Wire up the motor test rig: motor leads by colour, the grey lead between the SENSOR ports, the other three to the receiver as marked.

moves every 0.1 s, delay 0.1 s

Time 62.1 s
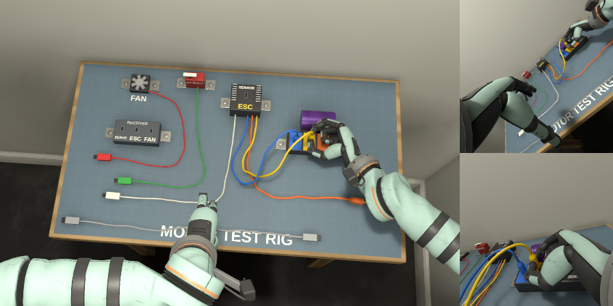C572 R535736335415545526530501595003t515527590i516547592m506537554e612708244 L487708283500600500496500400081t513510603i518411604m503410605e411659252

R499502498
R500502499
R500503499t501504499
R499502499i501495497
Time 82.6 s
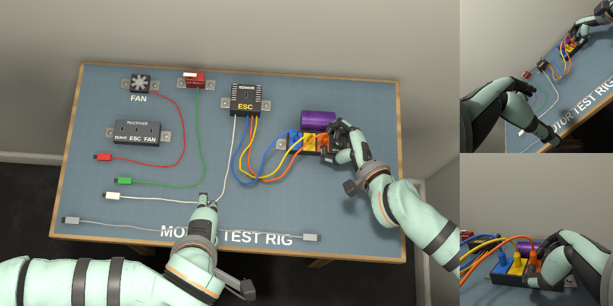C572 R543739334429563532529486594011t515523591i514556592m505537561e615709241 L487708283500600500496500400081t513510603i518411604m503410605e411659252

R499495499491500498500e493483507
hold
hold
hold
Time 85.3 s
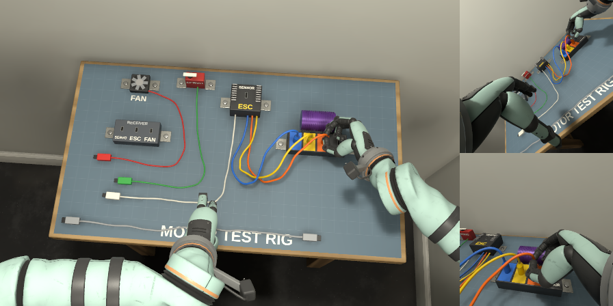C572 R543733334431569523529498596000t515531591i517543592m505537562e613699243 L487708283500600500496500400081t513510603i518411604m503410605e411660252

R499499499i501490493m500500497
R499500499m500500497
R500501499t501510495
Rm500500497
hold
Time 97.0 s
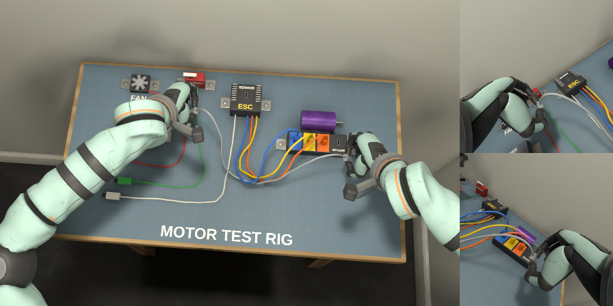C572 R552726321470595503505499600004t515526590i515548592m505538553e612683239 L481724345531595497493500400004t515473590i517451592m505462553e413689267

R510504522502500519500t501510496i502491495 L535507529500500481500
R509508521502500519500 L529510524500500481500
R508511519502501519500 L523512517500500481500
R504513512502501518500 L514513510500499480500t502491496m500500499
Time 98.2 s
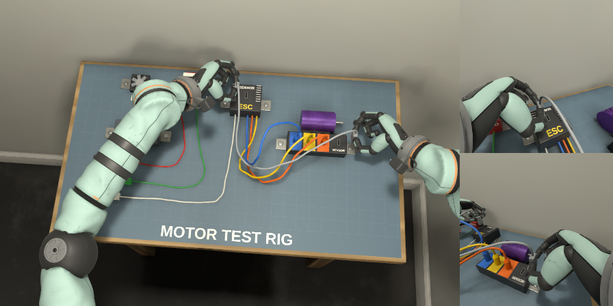C572 R557733334429570506507498600004t515526590i515548592m505538553e616700240 L500731360572569496492501400004t515473590i517451592m505462552e430709274

R496497498 L498498496
hold
hold
hold
R494501499500501501500
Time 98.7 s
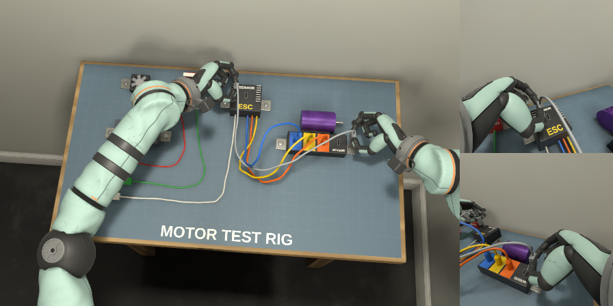C572 R556733334429570506507498600004t515526590i515548592m505538554e616700240 L500731359572569496492501400004t515473590i517451592m505462552e429709274

R489502499500501503500
R488503499500501503500
R489503499501502503500
R493502499
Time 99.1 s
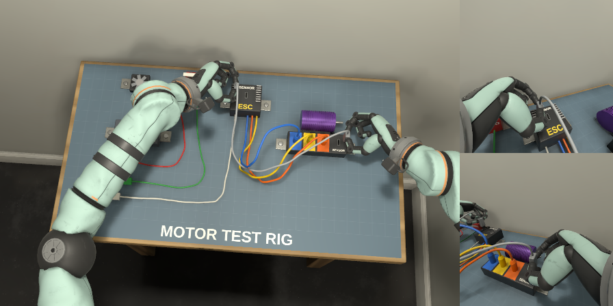C572 R553734334427568507508499600004t515526590i515548592m505538554e615701241 L500731360572569496492501400004t515473590i517451592m505462552e429709274

R497502499
R499502498
R499502498
R499502499
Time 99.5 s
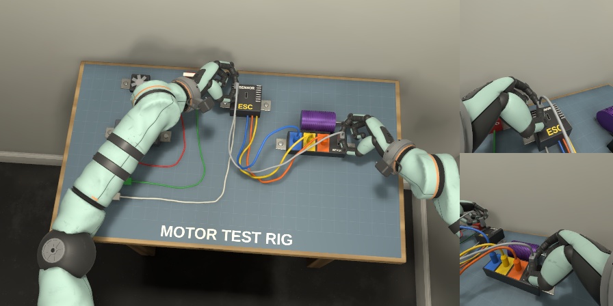C572 R551736335426567508509498600004t515526590i515548592m505538554e615702241 L500731360572569496492501400004t515473590i517451592m505462552e429709274

R499502499 Lt503491496
R499501499
R499501499i501495497 L499499498
R499502499t500506498i501494497
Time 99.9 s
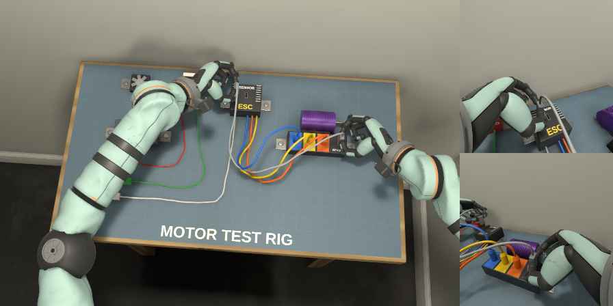C572 R551737335426567508509498600005t516526590i515548592m505538554e615703241 L500731359572569496492502400004t516473590i517451592m505462552e429709274

R499502499t500507498m500500499
Rt500508497i501493496
Rt500509497i502492496
Rt500510496i502491495
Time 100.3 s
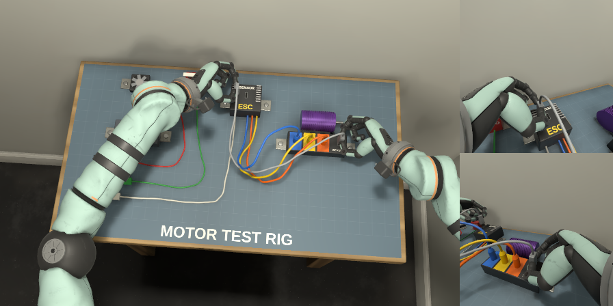C572 R551738335426567508509498600005t516526590i515548591m505538553e615703241 L500731359572569496492501400004t517473590i517451592m505462552e429709274

hold
R498500499
hold
hold
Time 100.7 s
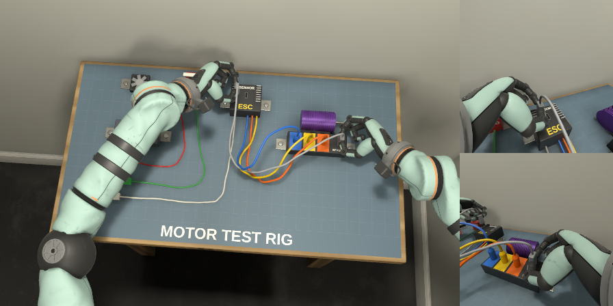C572 R551738334426567508509498600004t516526590i517548591m505538553e615703241 L500731359572569496492501400004t517473590i517451592m505462552e429709274

hold
Rt500513494i501489493
Rt501521488i503482487m500500501
R499501499501499500500t502527482i504477481
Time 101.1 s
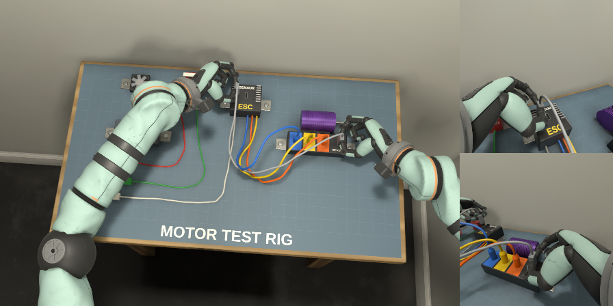C572 R551738334426567508509498600004t516526590i517548591m505538553e615703241 L500731359572569496492501400004t517473590i517451592m505462552e429709274

R499502499502497500500t503527482
R499504499502497500500t503528481i505476480
R499505500501497500500m500500499
R499505500501497500500
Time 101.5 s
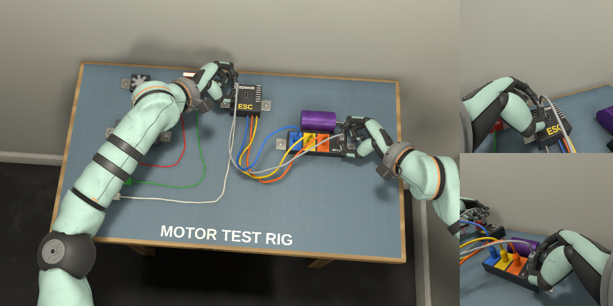C572 R551738334425566508506495600004t516526591i516548592m505538554e615705241 L500731359572569496492502400004t517473590i517451592m505462552e429709274

R499506499502497500500
R499506499502498500500
R499505499
R498505499501500499500
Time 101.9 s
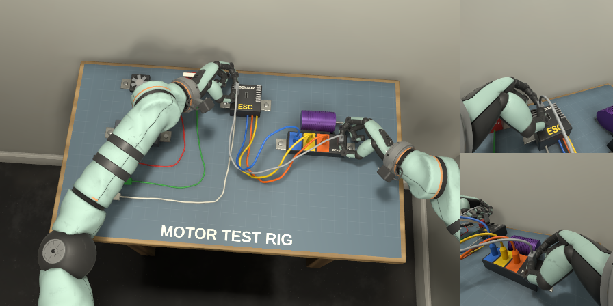C572 R551740334425566507502493600004t518526591i516548592m505538553e615707241 L500731359572569496492501400004t517473590i517451592m505462552e429709274

R499506499501500499500
R499507499
R499508499
R499509499 Lt500491496
R499510499
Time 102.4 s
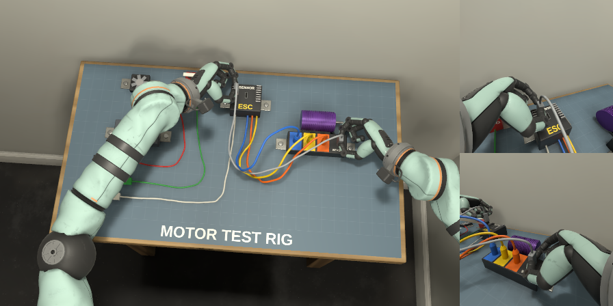C572 R551740334426566508502491600004t518526591i516548592m505538553e615708241 L500731359572569496493502400004t517473590i517451592m505462552e429709274

hold
R499510500
hold
hold
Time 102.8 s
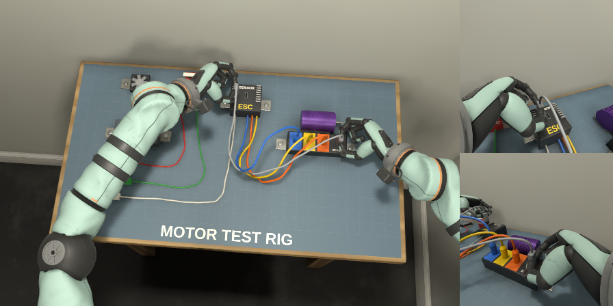C572 R551740334426566508502491600004t519527591i516548592m505538553e615708241 L500731359573569496493502400004t516473590i517451592m505462552e430709274

L505499501499501503500
L510499502499503506500
L513500502499504507500
L512500501499503506500
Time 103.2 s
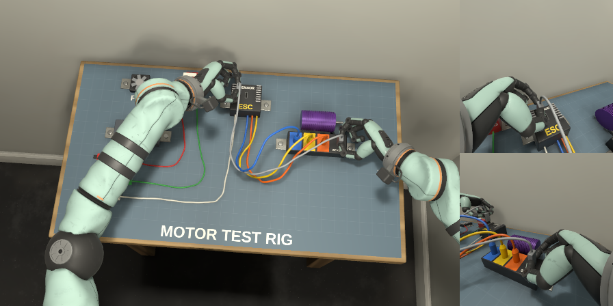C572 R551740334426566508503491600004t519527591i516548592m505538553e615708241 L502731359569572493490500400004t516473590i517451592m505462552e434708274

L507501500499502504500
L502503500
L500503500
L500503500
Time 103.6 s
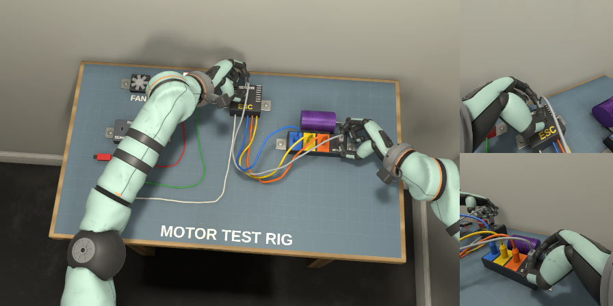C572 R551740334425566508502491600004t519527591i516548592m505538553e615708241 L505732360564576490487498401004t516473590i517451592m505462552e442706274

L499503500
L499503499
L500502499
L500502500
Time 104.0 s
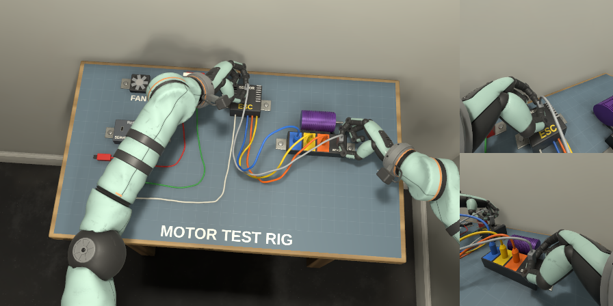C572 R551740334426566508503491600004t519527591i516548592m505538553e615708241 L505733360564576490487499401004t516473590i517451592m505462552e442707274

L500503500
L500503499
L500503499
hold
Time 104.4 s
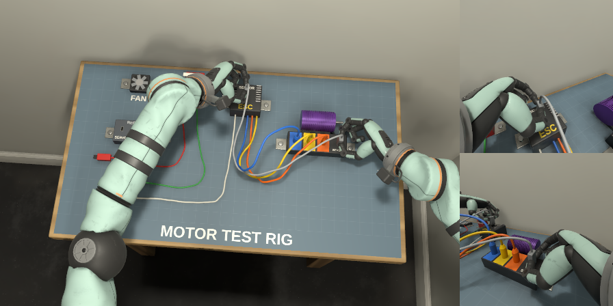C572 R551740334426566508503491600004t519527591i516548592m505538553e615708241 L505734360565576490487499401004t517473590i517451592m505462552e442707274

hold
hold
hold
Lt500490496i500511494
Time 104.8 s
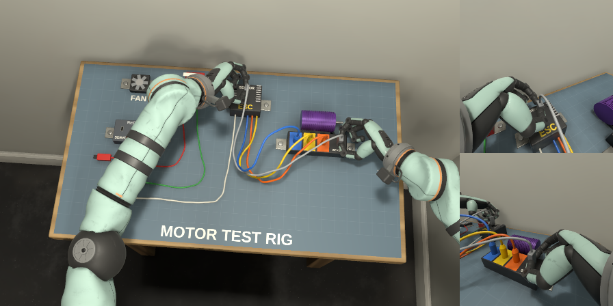C572 R551740334426566508503491600004t519527591i516548592m505538553e615708241 L505734360564576490487499401004t517473590i517451591m505462552e442708274

Lt501487494i501513492
L500502500500501500500
L500503499501502500500
L500503499501502500500
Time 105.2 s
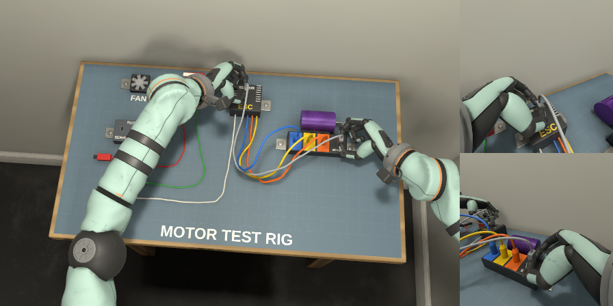C572 R551740334426566508503491600004t519527591i516548592m505538553e615708241 L505734360565576490486499401004t517473590i516451591m505462552e443708274

L499504500501502500500
L500505500
L500505500500502500500
hold
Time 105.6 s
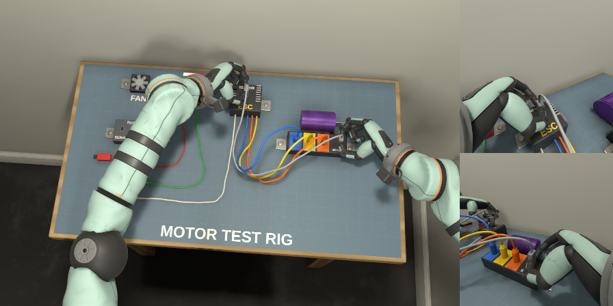C572 R551740334426566508503491600004t519527591i516548592m505538553e615708241 L505735360564576490484501401004t518473590i516451591m505462552e443708274

L500502499
hold
hold
hold
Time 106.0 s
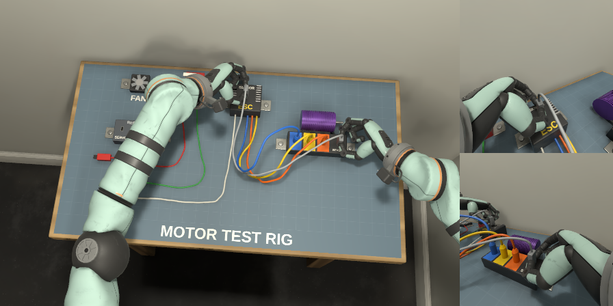C572 R551740334426566508503491600004t519527591i516548592m505538553e615708241 L505735360564576489482501402004t518474590i516451591m505462552e443709274

L501502499t499484492i502515491
Lt500481490i503517489
L501503499501501500500t500481489
L501504499501502500500i503517488
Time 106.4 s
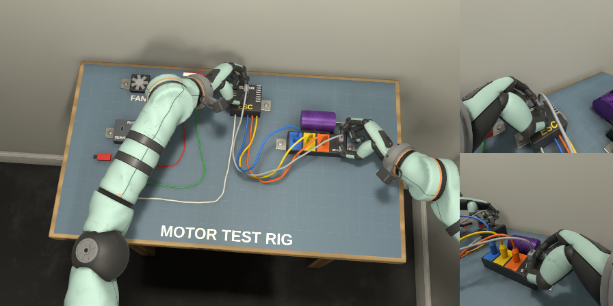C572 R551740334426566508503491600004t519527591i516548592m505538553e615708241 L505735360564576489482501402004t517473590i516451591m505462552e443709274

L501506499
L501506499501501500500
L501507499
L500508499
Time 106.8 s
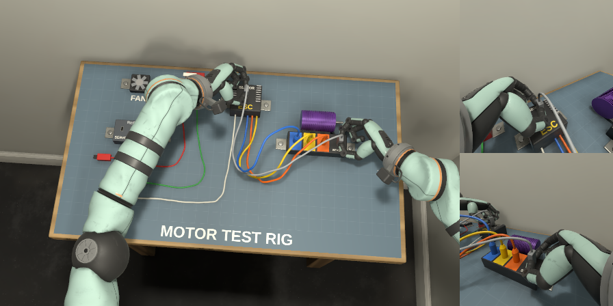C572 R551740334426566508503491600004t519527591i516548592m505538553e615708241 L505735360565576489480503402004t518473590i516451591m505462552e443709274

hold
hold
L501504499500500500500
hold
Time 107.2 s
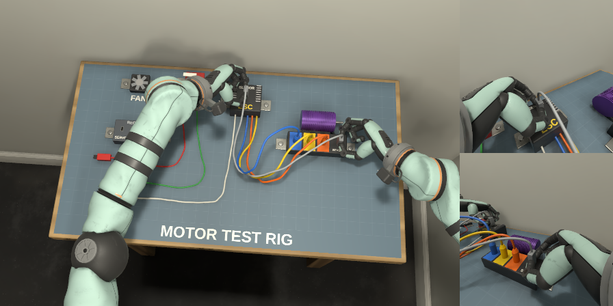C572 R551740334426566508503491600004t519527591i516548592m505538553e615708241 L505737359564576489480503402004t518473590i516451591m505462552e443710274

hold
hold
hold
hold
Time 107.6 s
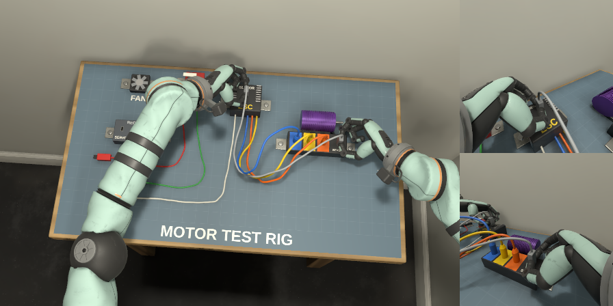C572 R551740334426566508503491600004t519527591i516548592m505538553e615708241 L505737359564576489480504402004t518473590i516451591m505462552e442710274

L500500500t499481489
L500498500t499485492i503514492
Lt499495498i501505498
L500499499t500501500i500499500
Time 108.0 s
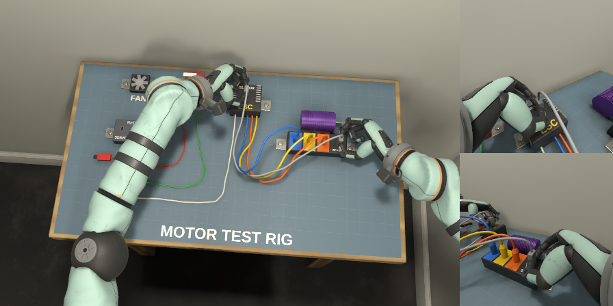C572 R551740334425566508503491600004t519526591i516548592m505538553e615708241 L505736360564576489480503402004t517473591i515451592m505462552e443710274

hold
Lt501503500i500498500
Li500498499
Lt500504499i500496499
Lt499503500i499495500m500500501
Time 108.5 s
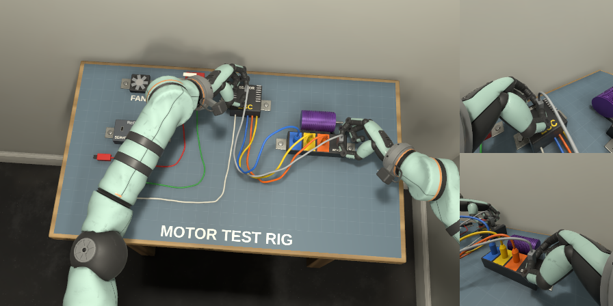C572 R551740334425566508503491600004t519526591i516548592m505538553e615708241 L505736359564576489480503402007t518476591i515449592m505462552e442710274

Lt498501500m500501505
Lt498499500m500500506
L500500499500499500500t498499500m500500506
L500498499499496497500m500500505
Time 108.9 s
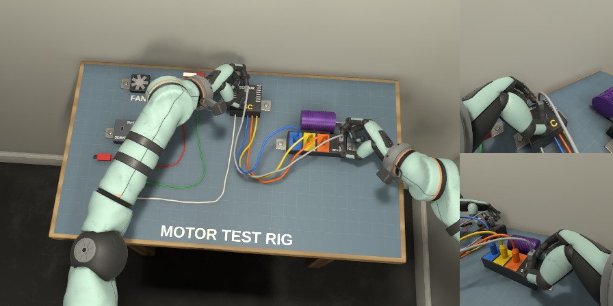C572 R551740334425566508503491600004t519526591i516548592m505538553e615708241 L505736359564576489480503402011t516478590i514445591m505463556e442710274

L501497499498494494500t499500500m500501504e489500499
L501497498498493493500
L501497498498493493500m500500502
L501499499499495496500
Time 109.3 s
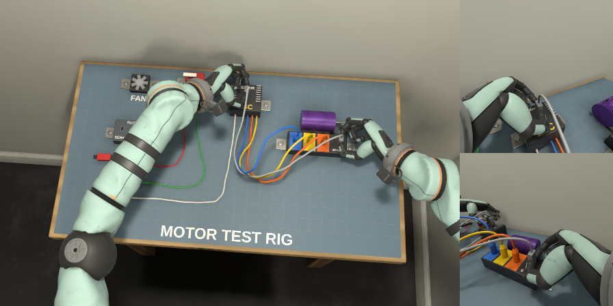C572 R551740334426566508503491600004t519527591i516548592m505538553e615708241 L506735359570571493488502401011t515477590i514444592m505464561e437710274

hold
hold
hold
hold
hold
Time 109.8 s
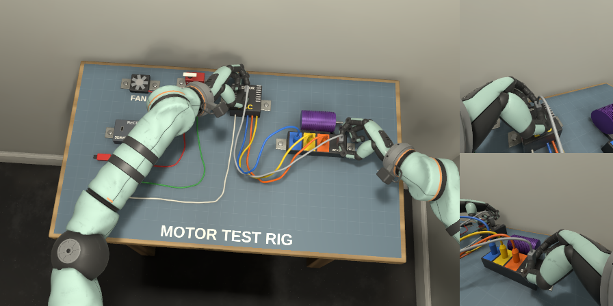C572 R551740334426566508503491600004t519526591i516548592m505538553e615708241 L506734359573568496493502400011t515477590i514444592m505463562e435710274

L500500501
L500500502
hold
hold
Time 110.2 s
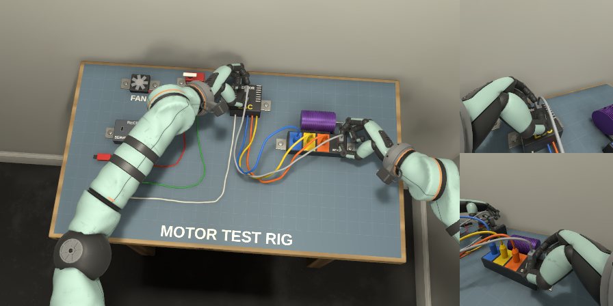C572 R551740334426566508503491600004t519526591i516548592m505538553e615708241 L506735360573568496493502400011t515477590i514444592m505463562e436710274

L500496499
L500492500
L501490500
L501490499
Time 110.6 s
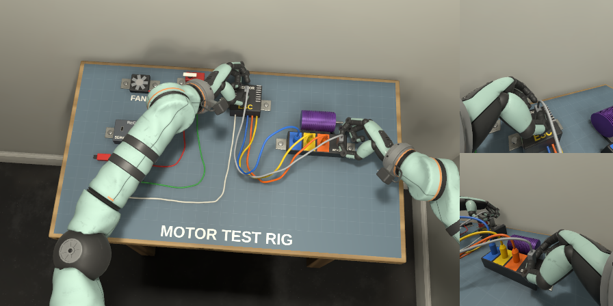C572 R551740334426566508503491600004t519526591i516548592m505538553e615708241 L506732360573568496493502400011t515477590i514444592m505463562e436709274

L500494500
hold
hold
Lt499497500i500503500
Lt500495500i501505500
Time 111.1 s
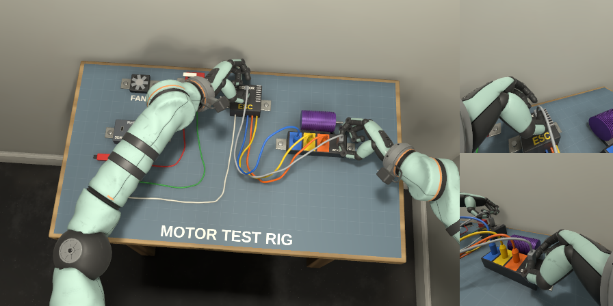C572 R551740334426566508503491600004t519526591i516548592m505538553e615708241 L507730360573568496493502400011t515477590i514444592m505463562e436708274

hold
Li500505500
Lt500498500i500505500
hold
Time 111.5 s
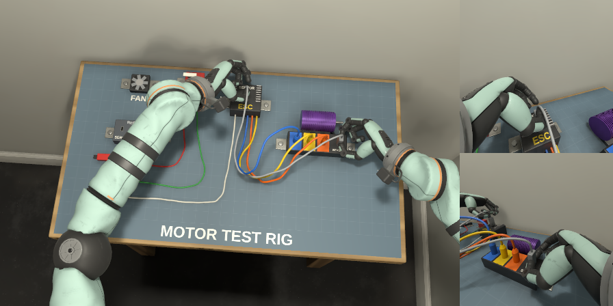C572 R551740334426566508503491600004t519526591i516548592m505538553e615708241 L507730360573568496493502400004t515473590i515450592m505463562e436708274

Lt500498500
Lt500497500i500501500
Lt500497500
Lt500500499i501502499
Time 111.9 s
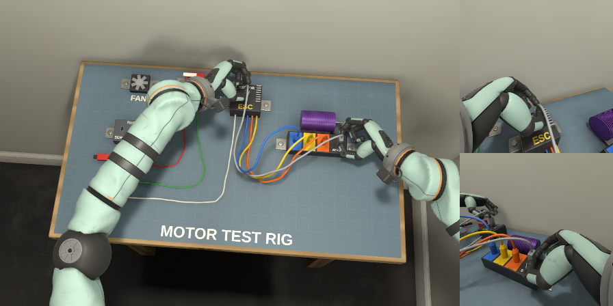C572 R551740334426566508503491600004t519527591i516548592m505538553e615708241 L507730360573568496493502400000t515471590i515452592m505463562e436708274

Lt500497498i501506497m500500498
L500502499t500500499i500501500m500499500
L500504499t500496499i500503499m500500499
Lt501493497i501505497m500500497
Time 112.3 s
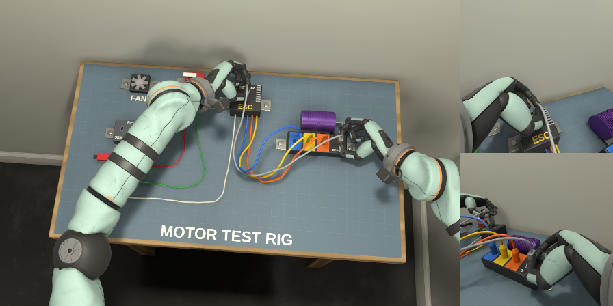C572 R551740334426566508503491600004t519527591i516548592m505538553e615708241 L507731360573568496493502400000t515469589i516455591m505463561e436708274

Lt501492497i502507496m500500497
L500501500i501506497
Lt500497500i500503499m500500497
Lt499500500i498501500
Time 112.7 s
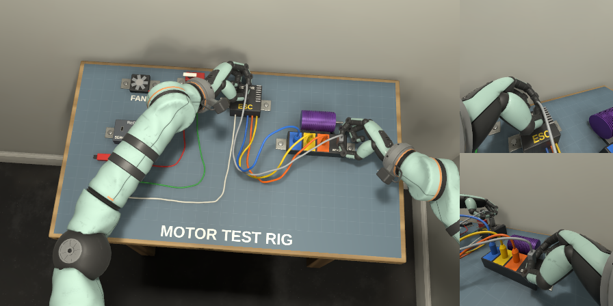C572 R551740334426566508503491600004t519527591i516548592m505538553e615708241 L507731360573568496493502400000t516467589i517455591m505463559e436708274

L500502500
L500504499
L500506499
L500507500t499499501m500500501
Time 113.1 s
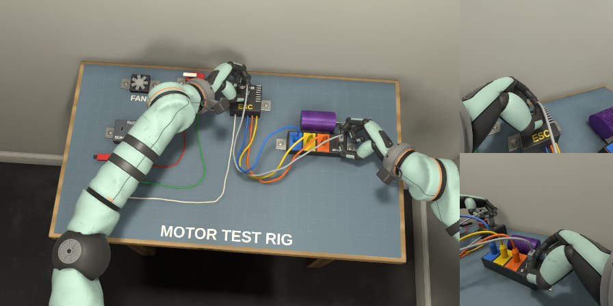C572 R551740334426566508503491600004t519527591i516548592m505538553e615708241 L507731359573568496493502400000t515468589i516456591m505463556e436708274

L500509500t499497500i500502500
L500510500t500496499i501503499m500500499
L500510501t500495499m500500498
L500510500t500496499
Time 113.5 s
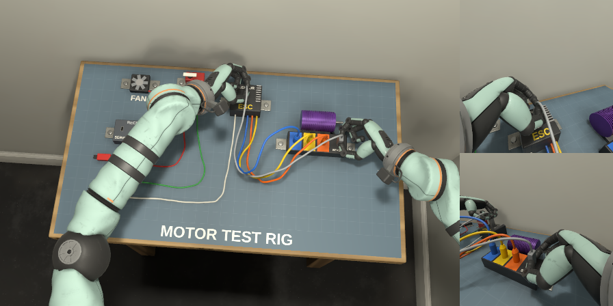C572 R551740334426566508503491600004t519527591i516548592m505538553e615708242 L506732359573568496493502400000t516468589i516456590m505463556e435709274

L500510500m500500498
Lt499495499i500505498m500499498
Lt499493498i500507497
hold
Lm500500499
